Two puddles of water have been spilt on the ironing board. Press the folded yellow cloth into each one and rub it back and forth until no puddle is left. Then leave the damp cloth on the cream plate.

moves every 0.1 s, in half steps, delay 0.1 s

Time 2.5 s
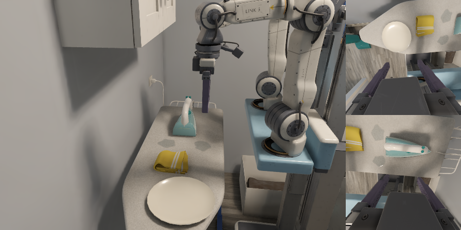C525 R537599562500600500515500599080e605514544 L524577438500600500515500599080e596514453

hold
R502500500 L493510512500508500500
R504500502 L482526527500518500500
R506500506 L468548548500534500500
R507500511 L457564565500546500500
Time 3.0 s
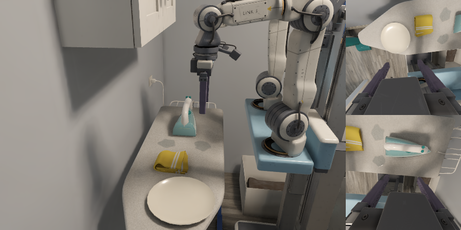C525 R538599562500600500515500599080e606514544 L521581442500600500524500597080e594514452

R509500511 L450574577500554500500
R509500511 L448578582500556500500
R509500511 L448580582502558500500
R511500513 L446580582502558500500
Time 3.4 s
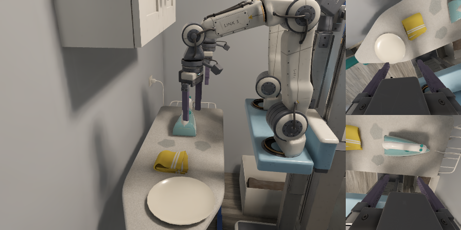C525 R539599564500600500515500599080e607514543 L512594456501600499555500583080e583514453

R511500513 L446580582502558502500
R511500511 L446580584502558502500
R509500511 L448580584502558502500
R509498513 L446580582502558500500
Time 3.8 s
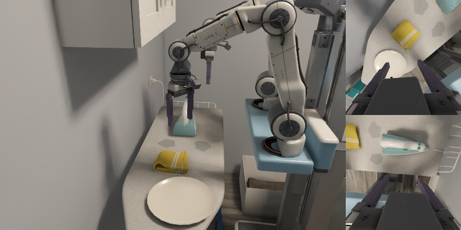C525 R541599566500600500515500599080e608514543 L503608471500600500581500559080e569517457

R509498513 L448582578500558500500
R509500511 L451588575500558502500
R507500509 L457596567502556502500
R506500506 L462604557502556502500
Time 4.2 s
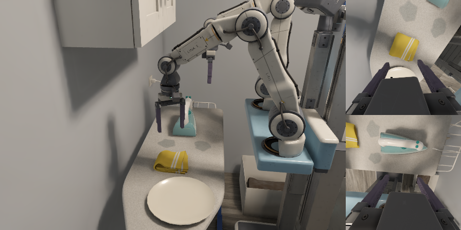C525 R543599568500600500515500599080e608514543 L496622483500600499595500531080e558522463

L471608542502554500500
L480606529502552500500
R502500500 L489592517502544502500
L495576508500536502500
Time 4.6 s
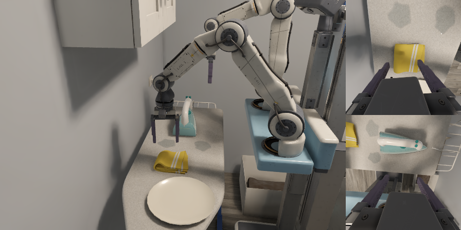C525 R543599568500600500515500599080e609514542 L491643491501600500600499495080e543532471

L500550504500524502500
L500526500
hold
hold
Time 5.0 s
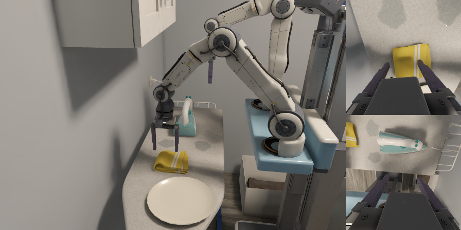C525 R543599568500600500515500599080e609514542 L490649491500600500599500485080e540535472

L500502500
L498516498
L498530496
L498538496
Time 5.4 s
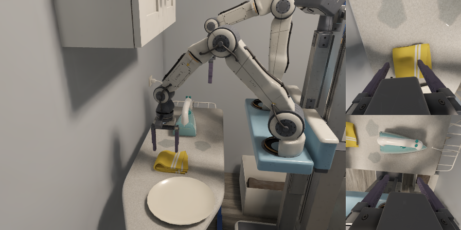C525 R543599568500600500515500599080e609514542 L490651491500600500599500485080e540535472

L500536498
L500530500
L500522500
hold
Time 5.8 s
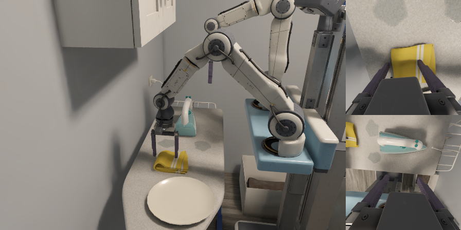C525 R543599568500600500515500599080e609514542 L490657491500600500599500485080e537538473

hold
L500502500
hold
hold
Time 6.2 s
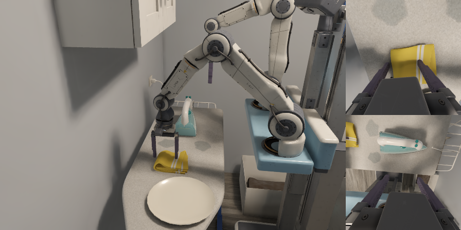C525 R543599568500600500515500599080e609514542 L490657491500600500599500485080e536539473

L500504500500500500460
L500506500500500500460
L498506500500500500460
L500506500500500500490
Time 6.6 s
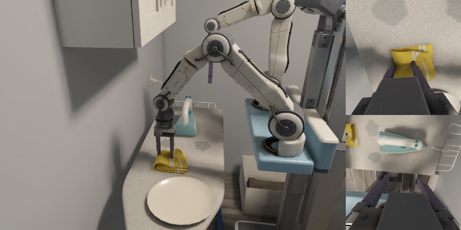C525 R543599568500600500515500599080e609514542 L490657491500600500599500485027e536539473

L504508498500500500490
L504506498500500500490
L506506498500500498490
L504506496500500498490
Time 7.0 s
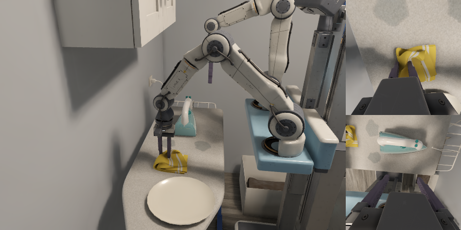C525 R543599568500600500515500599080e609514542 L490658491499600501599501485015e536539473

L506506496498500498493
L504506496498500498492
L506506496498500498494
L504510496500498498494
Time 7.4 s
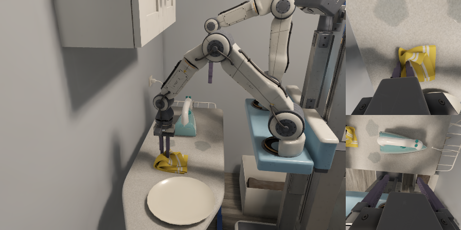C525 R543599569500600500515500599080e609514542 L490657491500600500599500485011e536539473

L504510496500498498494
hold
hold
hold
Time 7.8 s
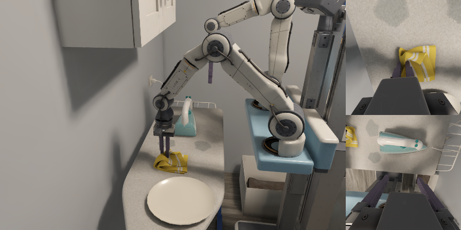C525 R543599568500600500515500599080e609514542 L490657491500600501599500486010e536539473

hold
L508508505
L511508521
L515506543
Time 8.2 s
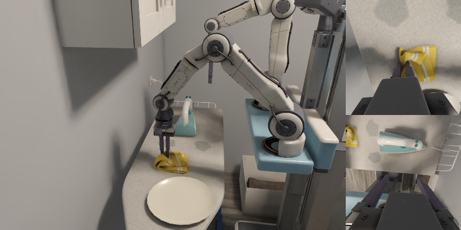C525 R543599568500600500515500599080e609514542 L490657492500600501599500486010e536539473

L517506567
L520506584
L520506588
L520506590502500500500
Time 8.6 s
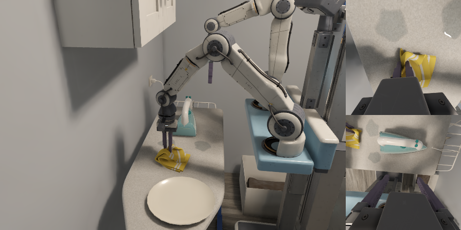C525 R543599568500600500515500599080e609514542 L493657504500600499599500485009e538541481

L515504591
L502504588
L480506581
L457506567
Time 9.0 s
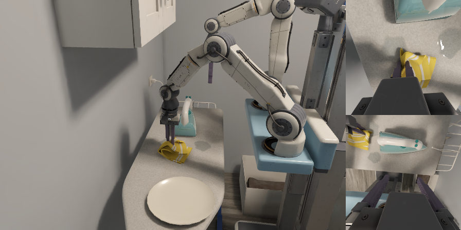C525 R543599568500600500515500599080e609514542 L494657519501600499599499485010e539544488

L436506550
L421504536
L412506526
L416506520
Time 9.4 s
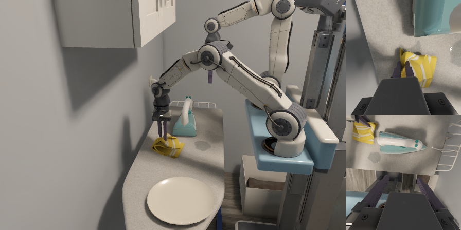C525 R543599568500600500515500599080e609514542 L484657526501600499599498485010e535551491

L427506515
L455506515
L493506514
L531506512
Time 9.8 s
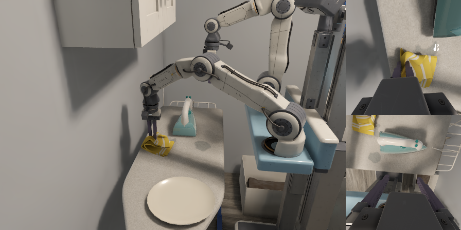C525 R543599568500600500515500599080e609514542 L474657528501600500599499485010e529562493

L560504508
L580506502
L591506494
L587508494
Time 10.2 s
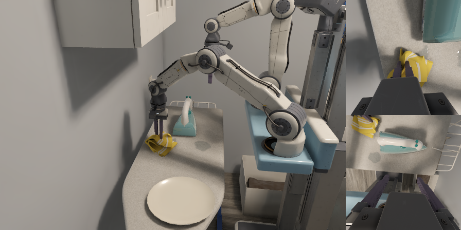C525 R543599568500600500515500599080e609514542 L485657529499600501599501485009e535552493

L576508501
L549508510
L515506517
L480506521
